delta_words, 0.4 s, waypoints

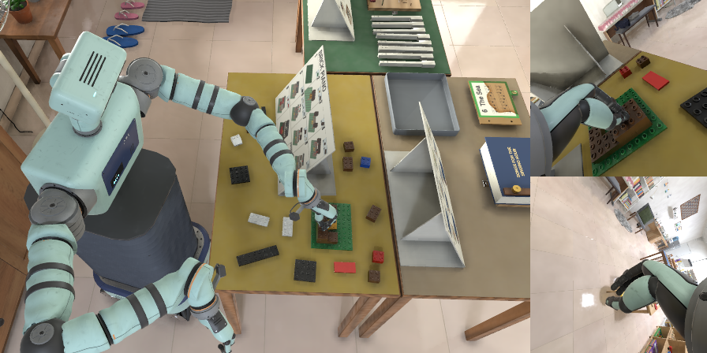R -104 1051 185, -15 98 -14, 65 0 -76, 13, tips 13 27 105, 17 52 105, 3 52 105. L 179 1178 530, -1 98 -21, -100 0 7, 0, tips 12 -41 102, 18 -38 104, 4 -37 101. Base. Camera 2014, 0 86 52, 100 0 0

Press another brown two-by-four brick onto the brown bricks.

R right 1 tipaway 0 open 1t500500500i500500500m500500500 L left 1 down 10 tipaway 0t506473483i497519489m500505499 B500500500
